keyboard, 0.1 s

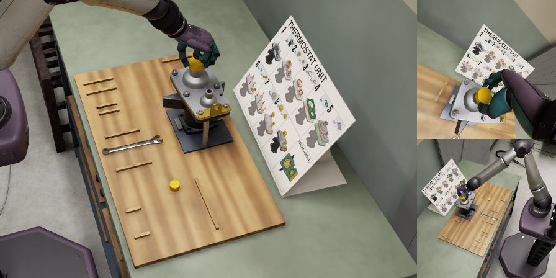R 20 1057 1198, 0 100 0, 98 0 18, 37, tips 15 21 124, 24 73 125, 6 73 125, -10 43 56, -22 42 51. Base. Camera 2104, 4 75 66, 100 -5 0

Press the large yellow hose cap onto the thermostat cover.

> f2 x15
